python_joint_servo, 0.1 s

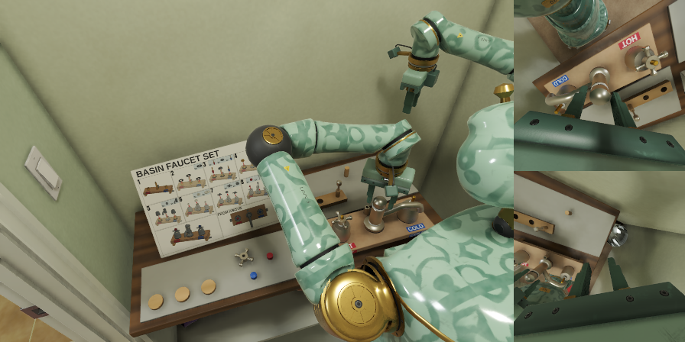R joints 123 26 -94 71 -119 130 -37, 565 -173 1140, 0 -1 -100, 59 -81 1, 32. L joints 122 14 -100 115 -99 92 -152, 361 6 1011, 0 0 -100, 66 75 0, 43. Torso joints 281. Base. Camera -97 381 1675, 71 -9 -70, -23 -97 -10
right.servo_j([2.154, 0.454, -1.641, 1.235, -2.080, 2.264, -0.646])
right.gripper.move(0.032)
left.servo_j([2.133, 0.248, -1.743, 2.014, -1.734, 1.613, -2.647])
left.gripper.move(0.043)
torso.move(0.281)
base.move(0.000, 0.000, 0.000)

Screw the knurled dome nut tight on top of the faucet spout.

right.servo_j([2.150, 0.454, -1.640, 1.235, -2.080, 2.261, -0.644])
left.servo_j([2.094, 0.251, -1.709, 2.013, -1.779, 1.661, -2.288])
torso.move(0.282)
